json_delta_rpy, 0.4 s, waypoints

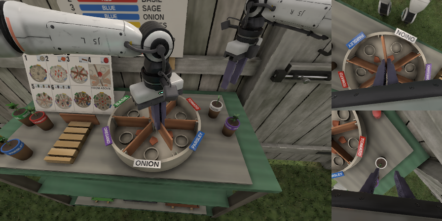R 593 -309 200, 0 0 -100, 49 -87 0, 49. L 430 -11 167, 0 0 -100, -41 91 0, 5. Base. Head -5 46. Camera 150 -8 523, 69 -6 -72, -9 -100 0

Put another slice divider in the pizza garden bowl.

{"right": {"position": {"x": 0.1, "y": 0.4, "z": 0.2}}, "left": {"position": {"x": -1.1, "y": -18.0, "z": -17.2}, "rotation": {"roll": -0.1, "pitch": -0.3, "yaw": -2.7}, "grip": 0.00}}
